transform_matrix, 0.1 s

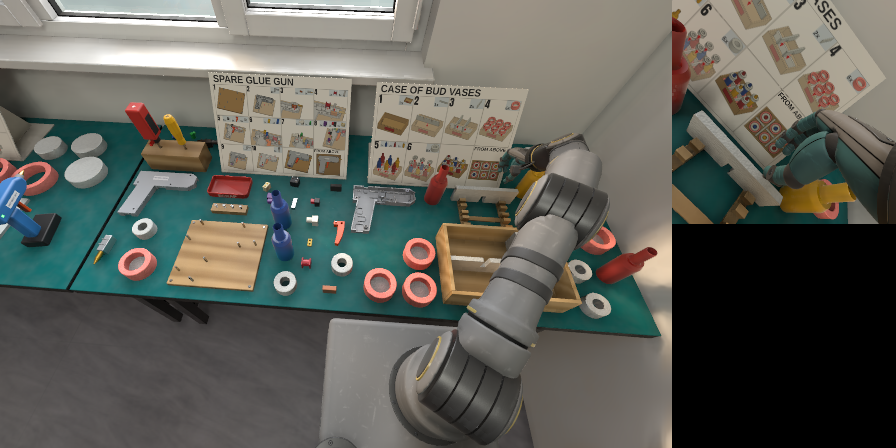R 619 -266 130, 1 1 -100, 100 8 1, 26, tips 13 20 105, 17 59 105, 3 58 105. Base. Head 4 57. Camera 9 163 772, 54 4 -84, 7 -100 0
matrix: -0.077 0.997 0.005 0.619 0.997 0.077 0.007 -0.266 0.006 0.006 -1.000 0.130; gripper: 0.026; thumb: 0.013 0.020 0.105; index: 0.017 0.059 0.105; middle: 0.003 0.058 0.105
base: 0.000 0.000 0.000
head: 0.074 1.001

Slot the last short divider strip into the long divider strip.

matrix: -0.002 1.000 -0.002 0.619 1.000 0.002 -0.002 -0.267 -0.002 -0.002 -1.000 0.104; thumb: 0.013 0.021 0.105; middle: 0.003 0.059 0.105
base: 0.000 0.000 -0.001
